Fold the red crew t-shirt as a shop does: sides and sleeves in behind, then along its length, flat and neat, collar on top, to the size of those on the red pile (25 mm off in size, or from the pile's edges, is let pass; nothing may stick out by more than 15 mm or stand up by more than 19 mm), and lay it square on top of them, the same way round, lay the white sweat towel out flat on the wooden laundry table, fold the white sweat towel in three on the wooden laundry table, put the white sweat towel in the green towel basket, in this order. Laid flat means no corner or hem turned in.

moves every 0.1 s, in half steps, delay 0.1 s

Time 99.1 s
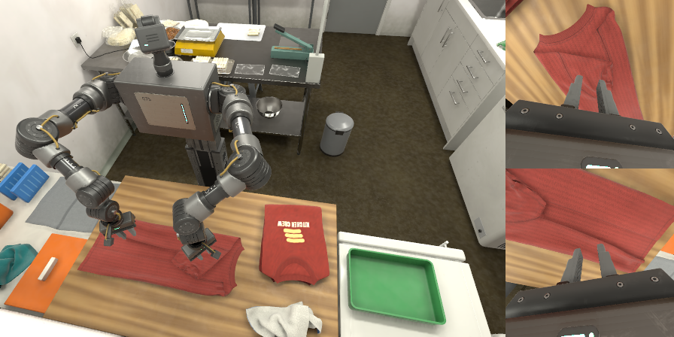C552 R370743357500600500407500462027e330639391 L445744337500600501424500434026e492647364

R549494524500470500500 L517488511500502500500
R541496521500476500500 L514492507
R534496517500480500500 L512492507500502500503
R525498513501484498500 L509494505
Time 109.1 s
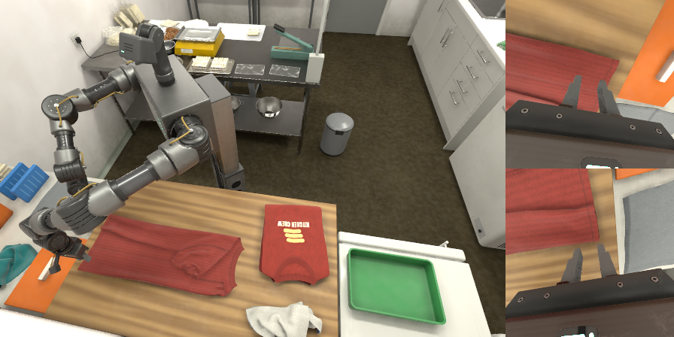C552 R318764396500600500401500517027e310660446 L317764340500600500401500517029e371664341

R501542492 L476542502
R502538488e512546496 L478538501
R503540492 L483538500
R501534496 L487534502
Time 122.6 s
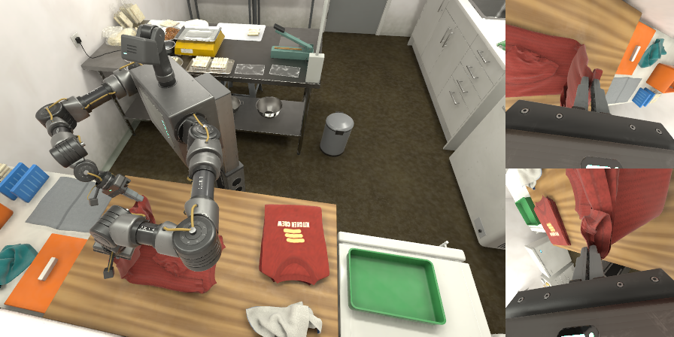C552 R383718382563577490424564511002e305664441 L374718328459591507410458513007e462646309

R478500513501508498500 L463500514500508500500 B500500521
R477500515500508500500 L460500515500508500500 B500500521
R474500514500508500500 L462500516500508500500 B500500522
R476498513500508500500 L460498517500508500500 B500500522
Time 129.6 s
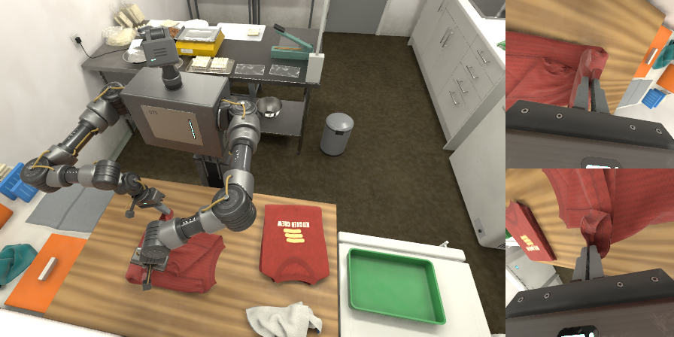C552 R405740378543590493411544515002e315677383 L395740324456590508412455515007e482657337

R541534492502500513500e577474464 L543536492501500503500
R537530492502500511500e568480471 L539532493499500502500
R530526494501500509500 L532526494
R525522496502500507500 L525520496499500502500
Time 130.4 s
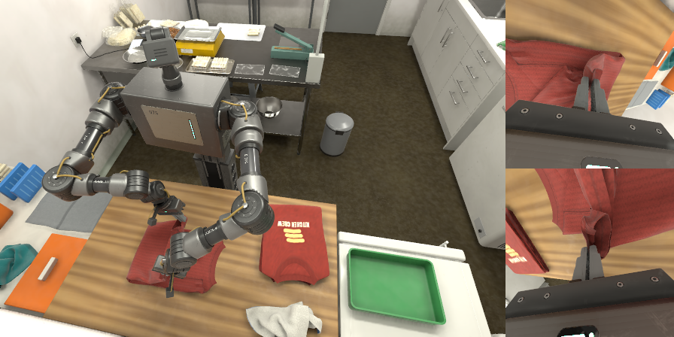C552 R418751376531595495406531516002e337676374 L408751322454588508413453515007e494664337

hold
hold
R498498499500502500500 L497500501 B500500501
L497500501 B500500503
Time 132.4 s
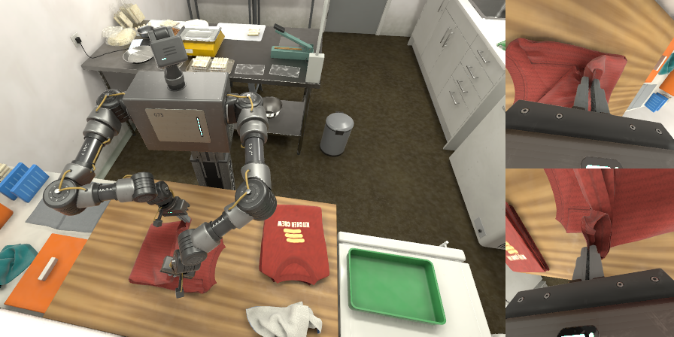C552 R422751375531595496406531512002e343676360 L415752321454588506412453511007e495664349

R470500502500510500500 L453498506499510502500 B500500521
R471500502500508500500 L456500505500508500500 B500500519
R473500503500508500500 L457500506500508500500 B500500517
R475500504500508500500 L460500505500508500500 B500500514
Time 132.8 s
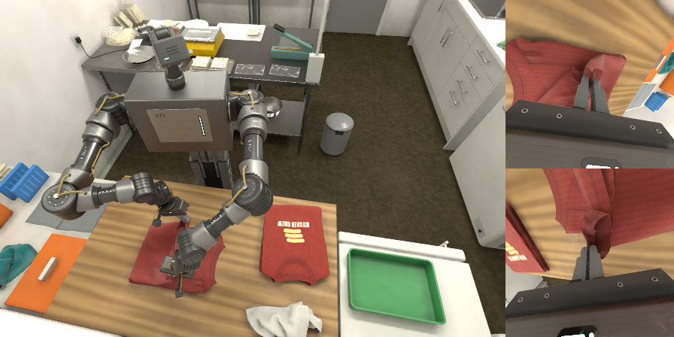C552 R421751375531595496406531512002e344676356 L414751321453588506413453512007e493665353

R478500503499508502500 L464500504500506500500 B500500512
R480500501499506502500 L469500504500506500500 B500500509
R485500501500504500500 L475498504 B500500507
R487498502502504501500 L480498503500504500500 B500500504
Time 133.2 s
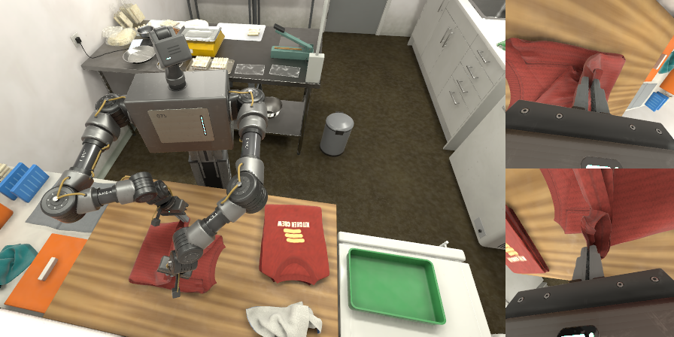C552 R420751376530595495406531514002e345676354 L412752322454588507413453513007e489665355

R491498501 L482500502
R491500501500502500500 L487500502500504500500
L491500501
R496500501500502500500 L493500502
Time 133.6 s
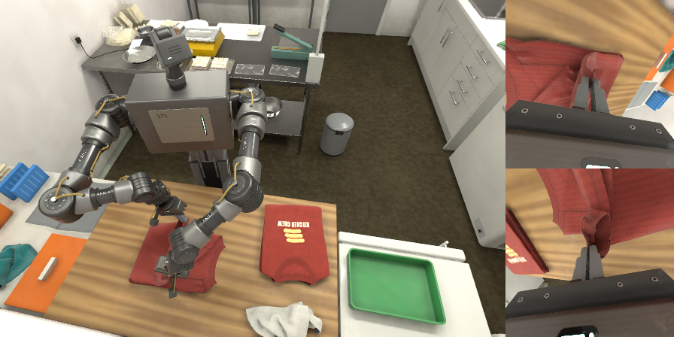C552 R418751376530595495406531515002e343676354 L409751322454588508413453514007e486665356

L497500501
hold
hold
L500500500
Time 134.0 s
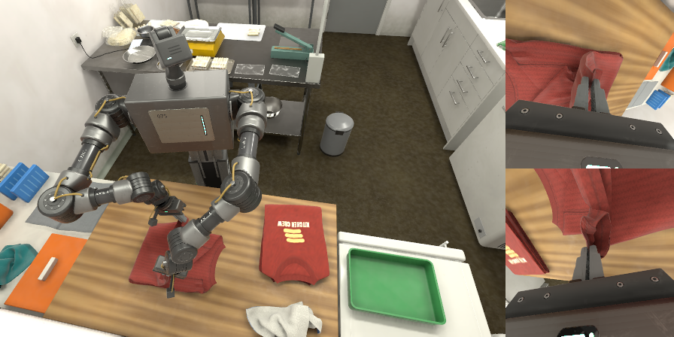C552 R418751376530595495406531516002e343676354 L409752322454588508413453515007e485666356

hold
hold
hold
hold
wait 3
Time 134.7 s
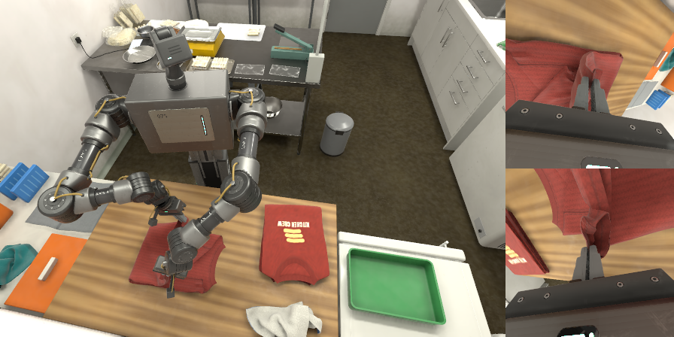C552 R418751376530595495406531516002e343676354 L408752322454588508413453515007e485666356

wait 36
R504502499 L504500499
R509504499501500503500e517484493 L509502499
R516506497501500504500e531478490 L515506499
R521506495500500506500e540478489 L520510497
R525512494502500507500e545490493 L527512497
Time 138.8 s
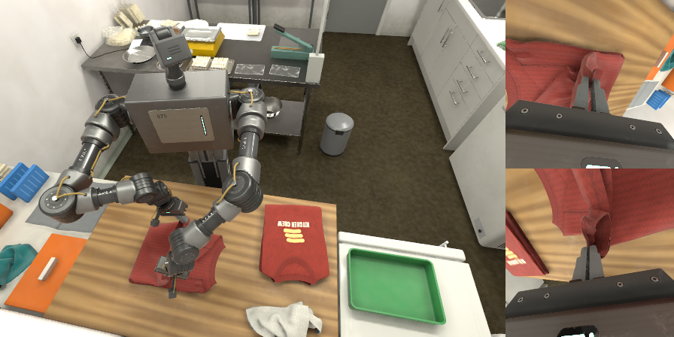C552 R420752375529596495406529516002e346674353 L410752322454588508413453515007e486666356

R528514493501500509500 L530514494
R532518493502500511500 L534518493
R534522493502500511500 L537522492
R537526492502500511500e563498497 L536524494
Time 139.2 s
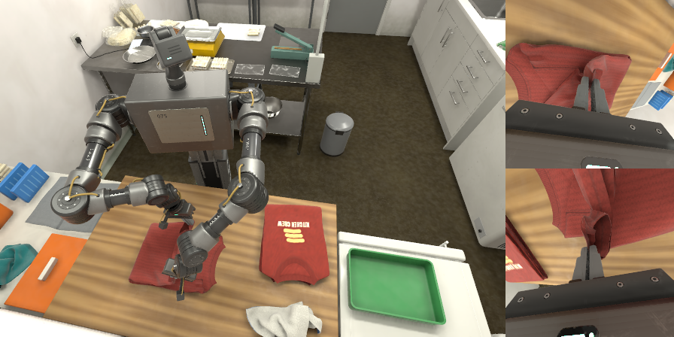C552 R426755374522597496404522516002e356673351 L416756320454588508413453515007e490667356

R535526491500500511500e565486498 L536526494
R535526491500500511500e562488499 L534528493499500497500
R532528493501500509500e556500503 L534530493
R531528492501500509500e553510506 L532530494
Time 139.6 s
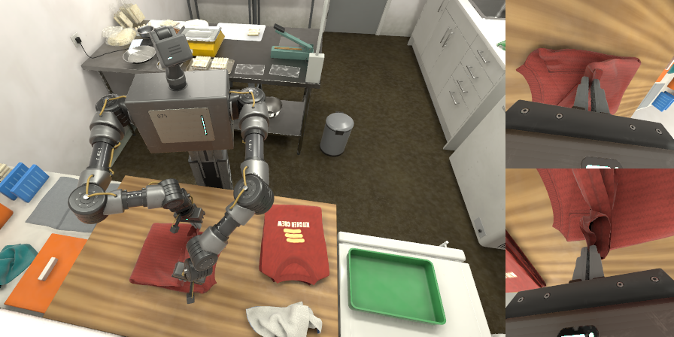C552 R433761372515599497403515517002e368672351 L424761319455589508412454515007e494670356

R529530491501500509500e548518509 L530530494
R526532492503500510500e547522511 L528532493501500498500
R526534492503500510500e549518511 L528534493
R526536492501500509500e546520513 L525538494499500497500
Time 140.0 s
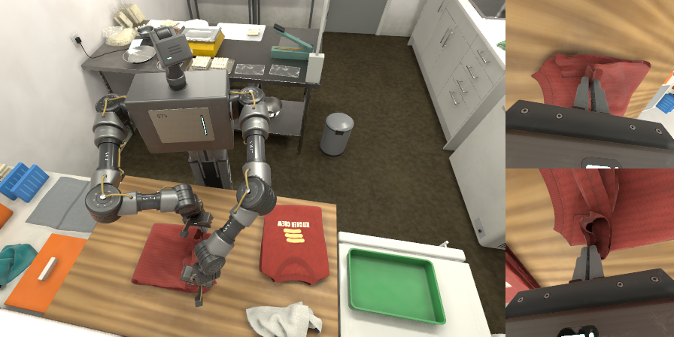C552 R438767370508600499402508517002e378675353 L430767318455589508412455515007e496674356

R524536492499500508500 L525538496499500497500
R521536495500500506500 L521536495499500497500
R517532495500500506500 L518532496499500497500
R514528497501500504500 L514528497
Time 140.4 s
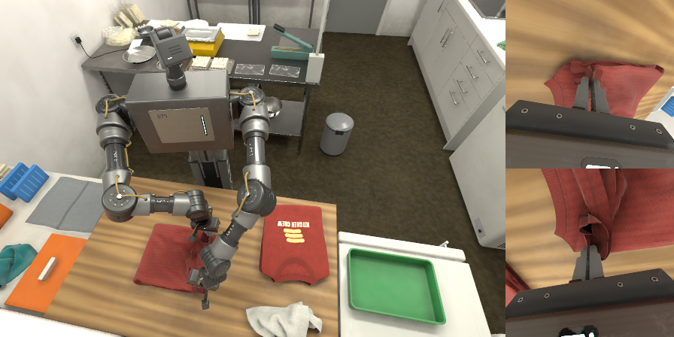C552 R443774369503600500401503517002e387679356 L434775317457590507411456515007e496678357

R511522498501500504500 L511522498499498497500
R508516496 L507518498
R505512498 L504514499501500498500
R503508499
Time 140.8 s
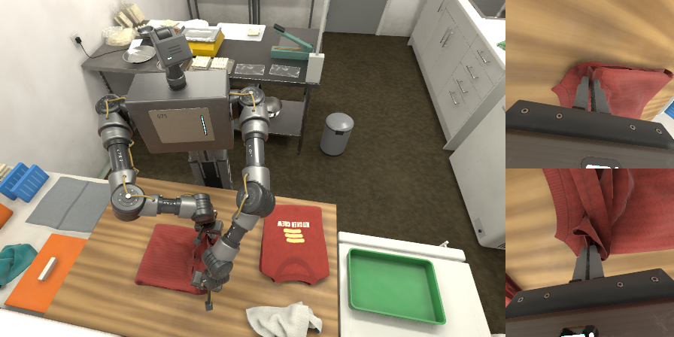C552 R445778368500600500401500517002e392682358 L436779316458590507411457515007e495681358

hold
hold
hold
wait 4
R503500499501500498510 L504500499498500493505
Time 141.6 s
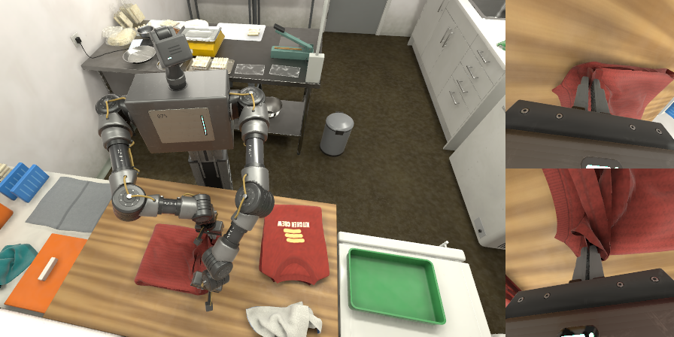C552 R445779368500600500401500517002e392682358 L437780316458591507411458515007e494682358

R507502498499500496522 L511498500498500489518
R510502497499500496500 L511498498497500484500
R511502498498500493500 L513498498497500484500
R518502498499500491500 L516500497497500484500
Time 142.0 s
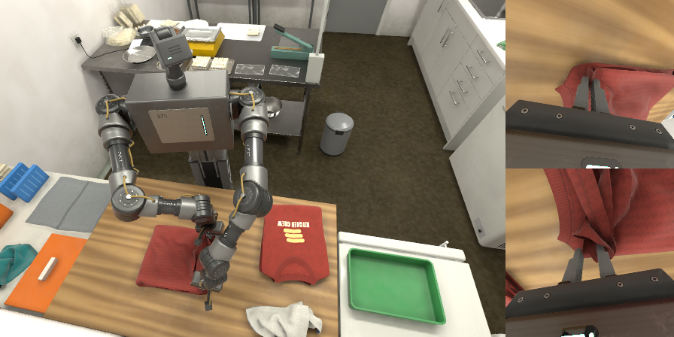C552 R447779368503600500401503517024e391683358 L438780316465594506408465515007e493680357

R522502497498500489500 L525500496497500484500
R527502495498500489500 L527502495496500482500
R527502495498500489500 L529502496496500482500
R527502495498500489500 L527504495496500482500
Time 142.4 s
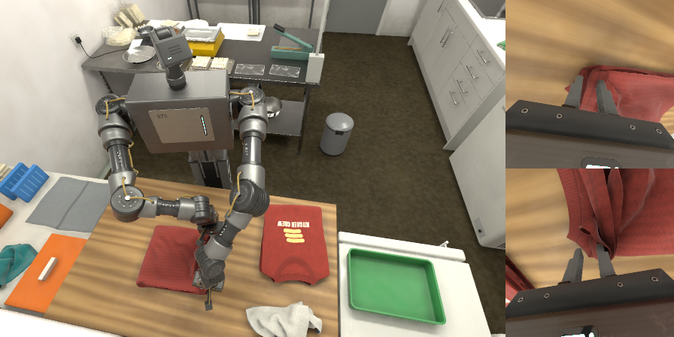C552 R451780367510599498402510517024e390684358 L443780315476597503404476516025e490678357

R527502497498500489503 L527502495498500482500
R527502497498500489500 L527502495498500482500
R527500497498500489500 L527500495497500484500e490500503
R520490497 L520490497498500489500e501498503
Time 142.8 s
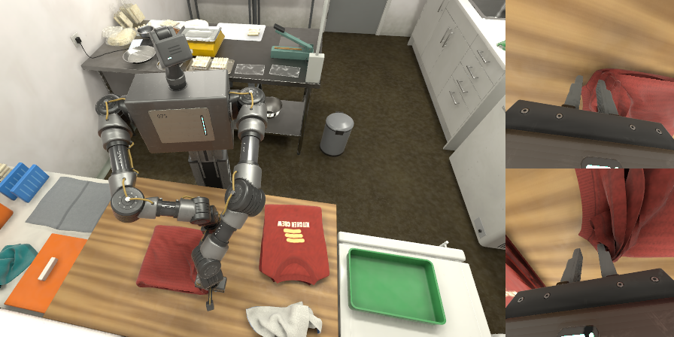C552 R457780366518598497403518516027e390686358 L449780314488599502402488516025e487676357

R511476498 L513476500e511490498
R491460501501500503500 L497460503499500496500
R471450502502500507500 L480452510499500496500
R458446504501500509500 L468446512500500494500
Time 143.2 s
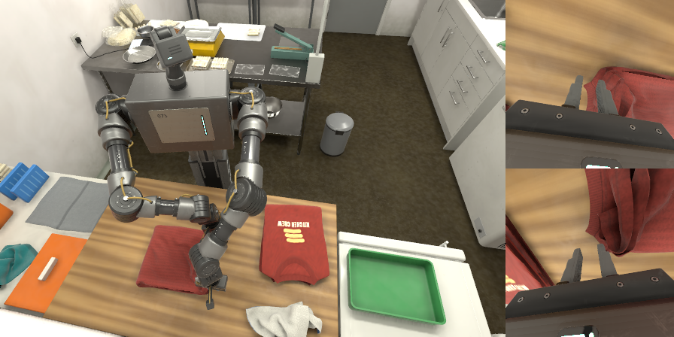C552 R458775366519598497403519516027e390684358 L450775314493600501402493516025e488674357

R454446505501500509500 L467446514500500494500
R456446505501500509500 L468446512498500493500
R458446504503500510500e483450488 L470446513498500493500
R460446505503500510500 L471446511
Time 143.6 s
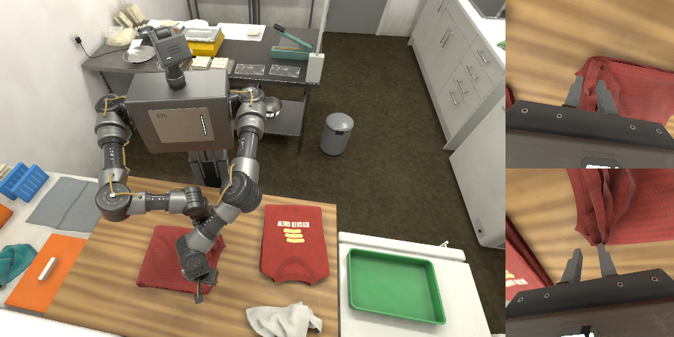C552 R448764367513599497402513517027e385675355 L444764317497600500401497516025e485667356

R463450503501500509500e486444491 L473450511499500496500
R473468503e491460495 L482468508499500496500
Re501476498
R498498499
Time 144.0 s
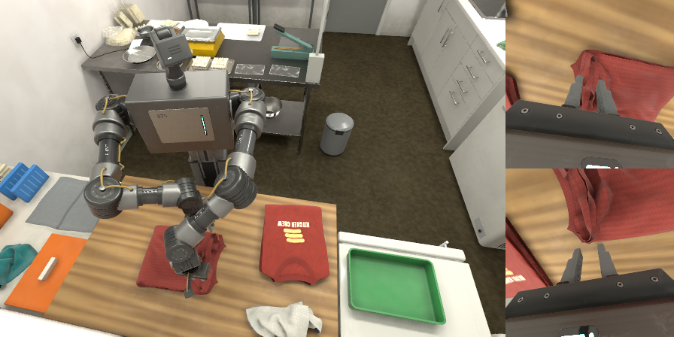C552 R442756367508600498402509517027e383665353 L439756319500600499401500516025e481660356

L503500499
hold
hold
R490500505502500501497 L497500503500496500503
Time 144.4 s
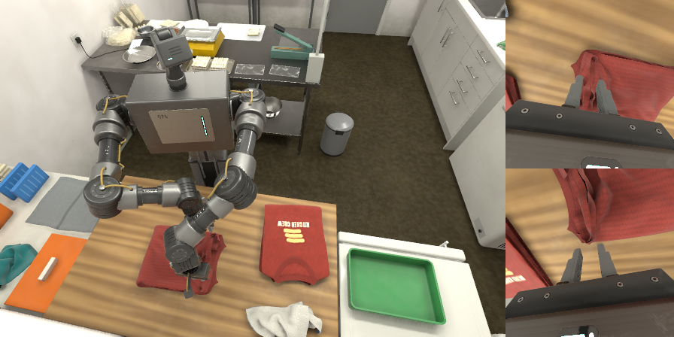C552 R442756367508600498402508517027e383664353 L439756318500600500401500516025e481660356

R481500506502498501496 L494500504502492501505
R470500506 L492502504502486501500
R463502508 L490502503500482500505
R452502510501500503500 L487502506500476500500
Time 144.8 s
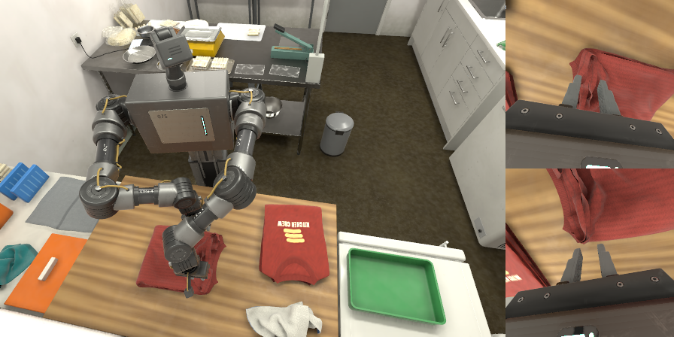C552 R438756368508600499402508516026e380664352 L438756319500600500400500510035e480660356

R443502511501500504493 L486500510500472500506
R434502512 L483502511500466500500
R427502514501500503497 L483502511500464500505
R426504516501500503500 L482504508500462500500
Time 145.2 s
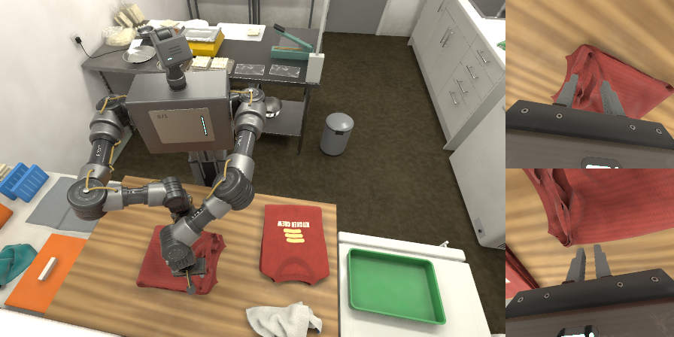C552 R427756370506600499401506516013e372664351 L435757321500600500401500489046e479662356

R428504517501500504497 L484506509500464500505
R433506516e451492499 L484508509500464500500
R436506513501500504500e458480500 L486506510500464500505
R438508514e463476502 L486506510500464500500
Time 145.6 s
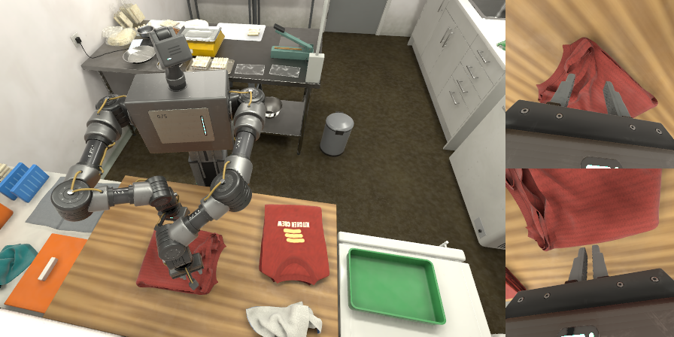C552 R412757373504600500401504516010e361664350 L432758322500600500407500464056e477665357

R442508513501500503497e461488503 L486508510500466500504
R445508512501500503500e456506505 L487510508500468500500
R447508511501500503500e456508505 L487510506500468500503
R452510510 L489510507501468498500e487504506
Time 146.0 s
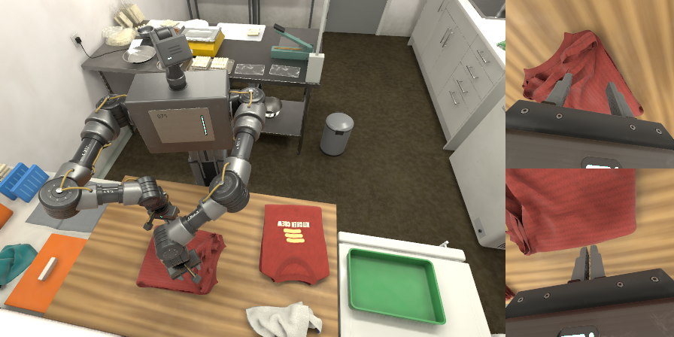C552 R401759376502600500401502516005e352662351 L429759324500600500417500444063e476668357

R455512512501500503495 L491512507500470500500e487498500
R460512511 L492508505500470500500
R462512510499500502500 L494512506500470500504
R468512507499500502500 L494512504500472500500
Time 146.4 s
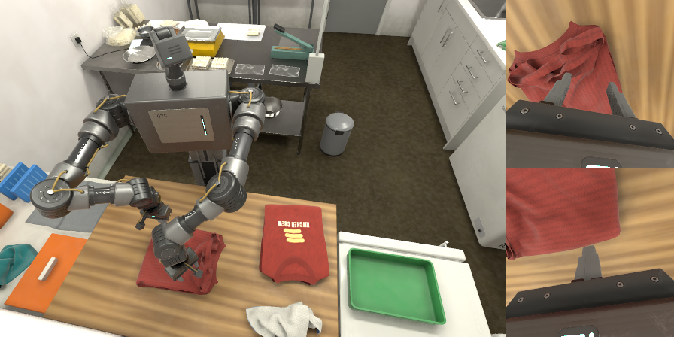C552 R392761378501600500401501516000e344664352 L427761325500600500431500427067e473668358

R470514506 L494512504500472500500
R474514508 L494512504500474500500
R478514507 L496512505500472500500
R485516507 L499514504500474500500
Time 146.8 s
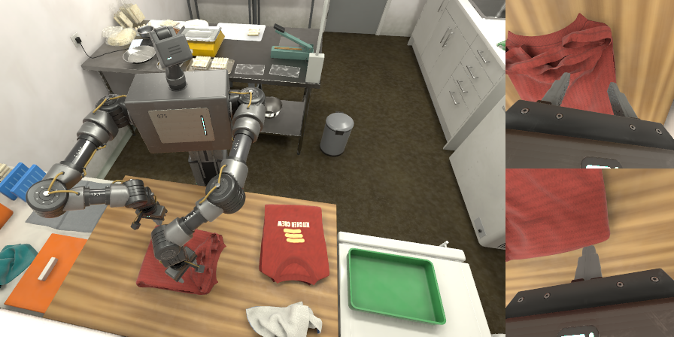C552 R386764379500600500401500516000e339667354 L426764326500600500447500416067e472671358

R488518504 L499514504500474500503
R490522503 L499518504500476500500
R490526503 L497520501500476500500
R492534505 L497524501500478500500
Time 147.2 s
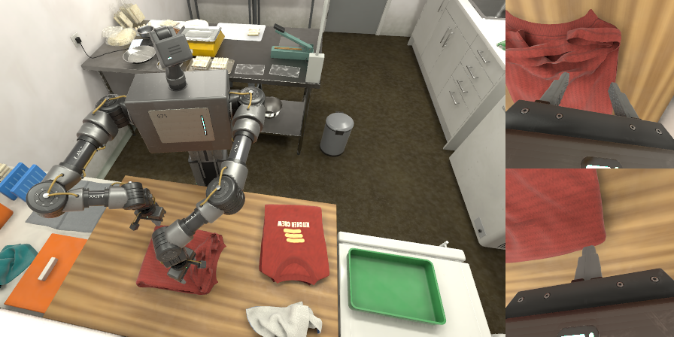C552 R384768380500600500401500516000e336670355 L426767327500600500462500407070e472675359

R492538504 L497524503500480500500
R495540502 L499522504500482500500
R497538501 L499520502500482500500
R499530502 L500518500500486500500
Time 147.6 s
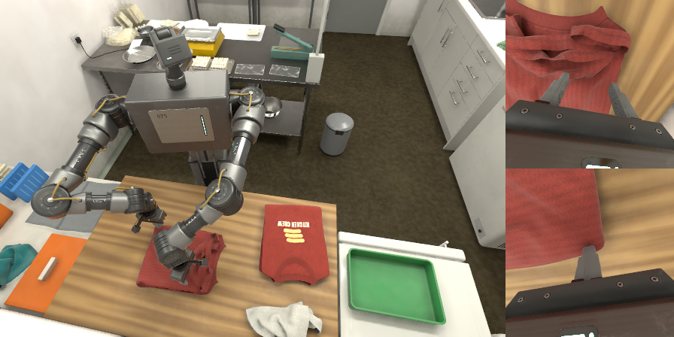C552 R382775380500600500401500516000e334677356 L426772327500600501476501403070e470679360

R499526504 L500514500498490499500
R499518502 L502510501498492499500
R499514502 L501508503500494500500
R500508500
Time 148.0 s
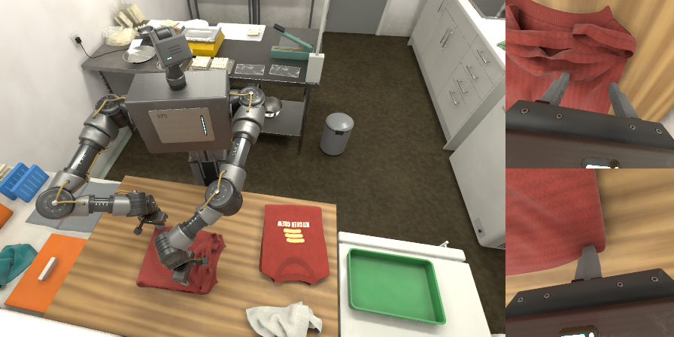C552 R382780381500600500401500516000e333681358 L426775327500600500483500401070e470681361

hold
R500500500
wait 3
R500504500
R500506500
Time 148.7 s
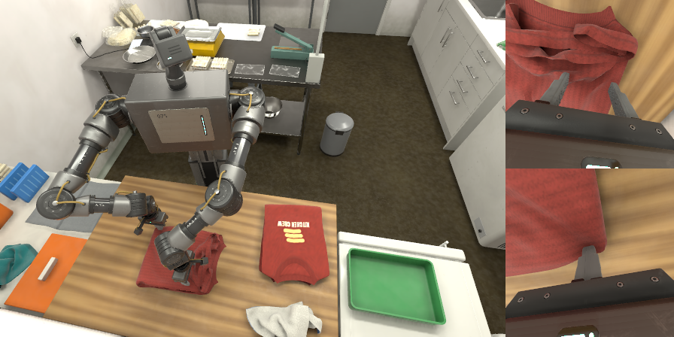C552 R382781381500600500401500516000e333682358 L426775327500600500484500401070e470682361

R500506500
R500506500
hold
R499506502
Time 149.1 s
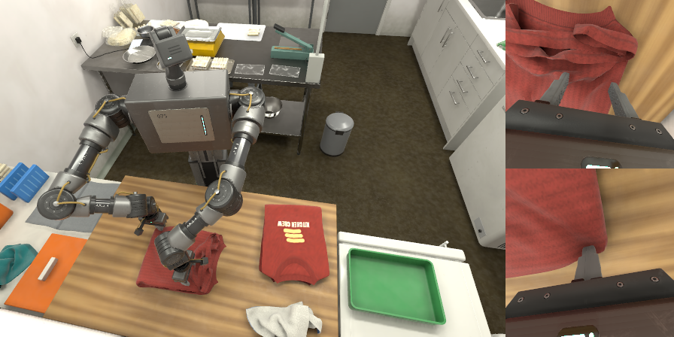C552 R382782381500600500401500516000e333683358 L426775327500600500484500401070e470682361

hold
R500506500
hold
R500504500
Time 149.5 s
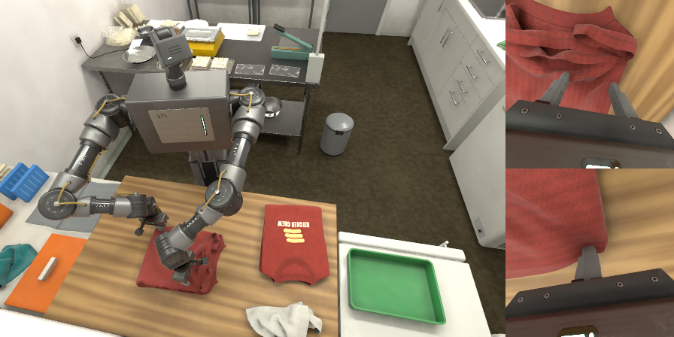C552 R382783381500600500401500516000e333684358 L426775327500600500484500401070e470682361

hold
R500504500
hold
hold
hold
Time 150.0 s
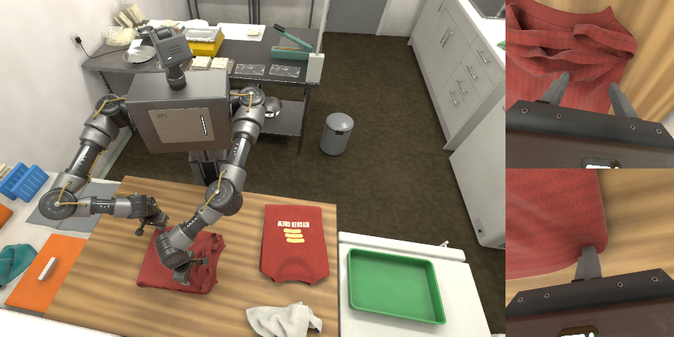C552 R382783381500600500401500516000e333684359 L426775327500600500484500401070e470682361

L503500497
R500504500 L508500495
L515502495
L520502497
R500504500 L525504496
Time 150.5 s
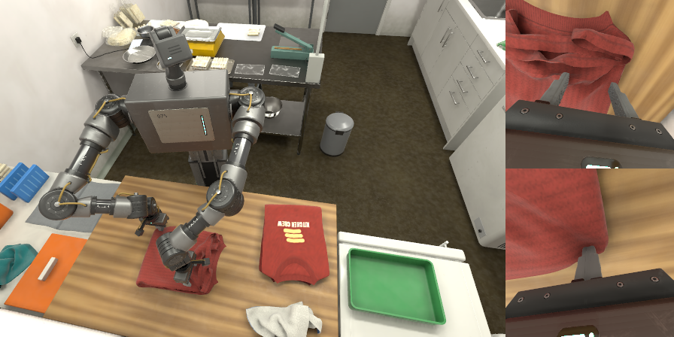C552 R382784381500600500401500516000e333685359 L428775326500600500484500401070e471682360

L527506495
L532508494
L536510494
L541510493
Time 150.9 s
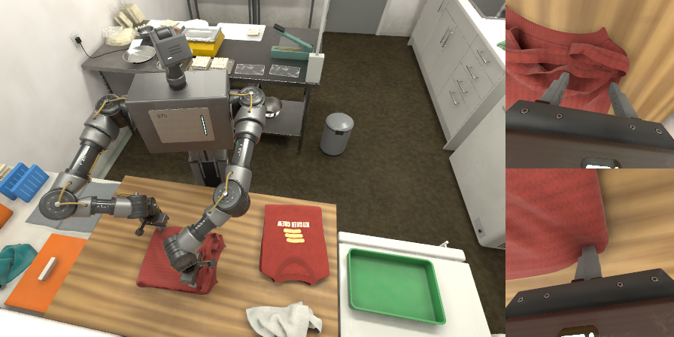C552 R382784381500600500401500516000e333685359 L433776326500600500483500401070e476682359

R500506500 L541512493
L539514493
L536516494
R499504502502500501500 L527516495
